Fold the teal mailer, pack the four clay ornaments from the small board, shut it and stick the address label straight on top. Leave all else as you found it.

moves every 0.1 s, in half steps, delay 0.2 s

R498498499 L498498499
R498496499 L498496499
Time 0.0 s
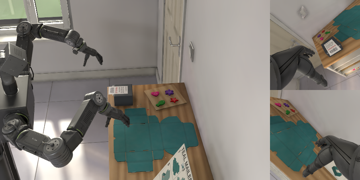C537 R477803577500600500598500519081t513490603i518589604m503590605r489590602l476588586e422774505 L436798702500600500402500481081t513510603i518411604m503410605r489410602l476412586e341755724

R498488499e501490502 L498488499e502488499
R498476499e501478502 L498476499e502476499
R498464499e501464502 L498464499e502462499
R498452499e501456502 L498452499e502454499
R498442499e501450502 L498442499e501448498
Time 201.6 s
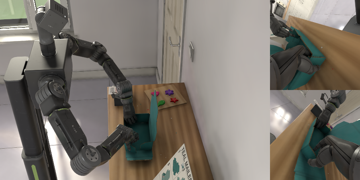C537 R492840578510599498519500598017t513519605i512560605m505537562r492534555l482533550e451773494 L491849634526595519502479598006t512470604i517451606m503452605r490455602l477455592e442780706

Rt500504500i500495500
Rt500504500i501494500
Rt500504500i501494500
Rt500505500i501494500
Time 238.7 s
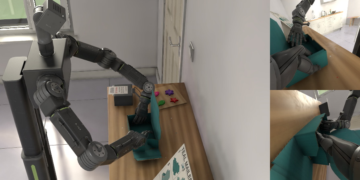C537 R513847584549587508489496599021t547587562i521617585m504624591r485616587l464598576e458777503 L496848633454588490493508599003t514472605i517456604m503456603r489458602l477457591e458780688

Rt484465508i495433513m502422470r506420483l514439497
Rt474460498i499454502m502449461r506435462l514442475
Rt478470494r503471459l506465464
Rt484482495
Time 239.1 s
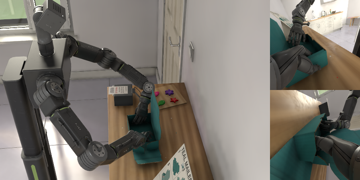C537 R513847584549587508489497599000t536562573i513555608m504543584r490547588l478553583e458777503 L496848633454588490493508599003t514472605i517456604m503456603r489458602l477457591e458780688

Rt495494498m500499495
R504498501t498498499i501496499m500500496r500500497l501500497
R494466502m500500496
R483434505503504503500
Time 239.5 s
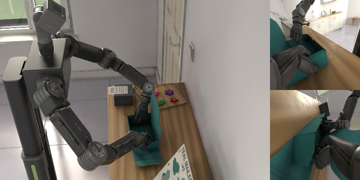C537 R513847584549587508489496599000t518538568i514544606m505536565r491533557l481533551e458777503 L496848633454588490493508599003t514472605i517456604m503456603r489458602l477457591e458780688

R473426522506514507500
R470442540512524511500
R474464555515532515500
R478480560515536516500
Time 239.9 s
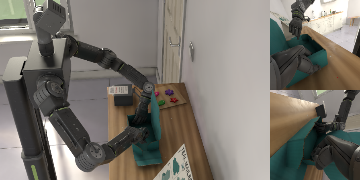C537 R509836585548588508494494600000t518537567i515540605m505536562r491533555l481533550e455777500 L496848633454588490493508599003t514472605i517456604m503456603r489458602l477457591e458780688

R480490562515536516500
R480494560515536516500
R480494560517536516500
R480494560517538516500
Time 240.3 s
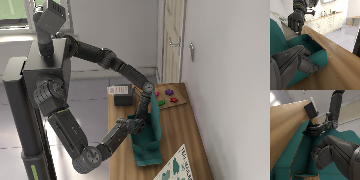C537 R504832595541591507513487598000t518537567i515540605m505536562r491533555l481533550e451784504 L496848633454588490493508599003t514472605i517456604m503456603r489458602l477457591e458780688

R480494560515538516500
R480494560515536516500
R480494560515536515500
R482494559515536515500
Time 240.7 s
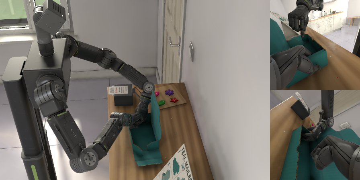C537 R499831606533594507539479590000t517537567i515540605m505536562r491533555l481533550e445797516 L496848633454588490493508599003t514472605i517456604m503456603r489458602l477457591e458780688

R482494559515536516500
R480494560515536516500
R480496560517536516500
R481498564515536515500
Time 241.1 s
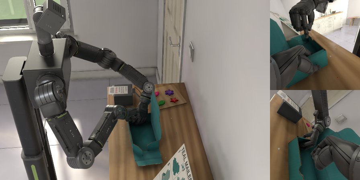C537 R494829617525596510559476577000t517537567i515540605m505536562r491533555l481533550e438806530 L496848633454588490493508599003t514472605i517456604m503456603r489458602l477457591e458780688

R488512566512528511500
R496526566507518509500
R501526546
hold
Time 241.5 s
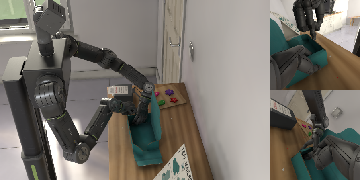C537 R491829627520597513574476563000t517537567i515540605m505536562r491533555l481533550e433810541 L496848633454588490493508599003t514471605i517455604m503456603r489458602l477457591e459780688

hold
R506502500502500499500
R506502500
hold
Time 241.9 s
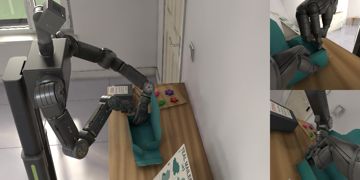C537 R490832632519597514576477560000t517537567i515540605m505536562r491533555l481533550e431811547 L496848633454588490493508599003t514471605i517455604m503456603r489458602l477457591e459780688

R506504498
R509506495
R510510491
R510514491
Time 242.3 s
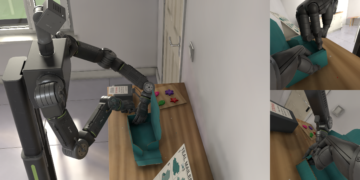C537 R490832632519597515576476560000t517537567i515540605m505536562r491533555l481533550e431811547 L496848633454588490493508599003t514471605i517455604m503456603r489458602l477457591e459780688

R507518494
R507524496
R506528498
R506522498
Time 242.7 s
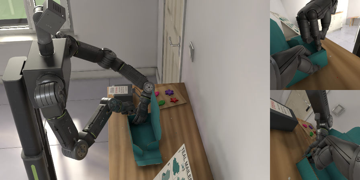C537 R490834631519597515576476560000t517537567i515540605m505536562r491533555l481533550e430811545 L496848633454588490493508599003t514471605i517455604m503456603r489458602l477457591e459780688

hold
hold
Ri499500500
hold
R508522498i500499500
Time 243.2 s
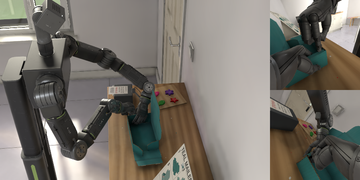C537 R490835631520597516576475560000t517537567i514541605m505536562r491533555l481533550e430811545 L496848633454588490493508599003t514471605i517455604m503456603r489458602l477457591e459780687

R508524498
R508528498
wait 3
Lt503467483i500515493m501505498r501504498
Lt502475490i500511496m501502499r501503499
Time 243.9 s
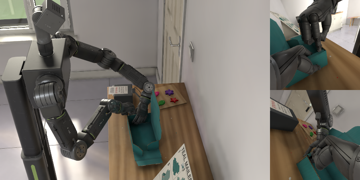C537 R490835631520597516576474560000t517537567i514540605m505536562r491533555l481533550e430811545 L496848633454588490493508599004t514471605i515455604m504456604r489458602l477457591e459780687

Lt501479493i501508497m500501500
Lt501483495i502506498r501503499l500499500
Lt500485495i500505498m499500500r500502499
Lt500487496i499504498
Lt500488496m500499500
Lt500492498i500503499
L494526502t500497499i500501500r500501500
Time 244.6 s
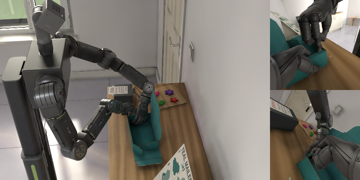C537 R490835631520597516576474560000t517537567i514540605m505536562r491533555l481533550e430811545 L496848633453588490493508599006t513473605i517454605m503454604r489457603l477456591e459780687

Lt500501500i501500500r500499500
Lt500501500i500499500m500499500l500498500
Lt500501500i500498500m500498500r500498500l500497500
Lt500502500i500497500m500497500r500497500l500497500
Lt500504499i500495500m500495500r500495500l500494500
Lt500502499m500495501r501490500l500493500
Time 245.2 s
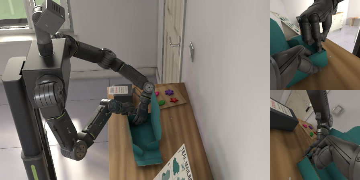C537 R490835631520597516576474560000t517537567i514541605m505536562r491533555l481533550e430811545 L496848632453588489493508599010t513475605i517452605m503453604r489455603l476454591e459780687

Lt500500499r501493499l500493500
Ri500498499 Lt500498500
Li500499500
R508528498 Lm500499500
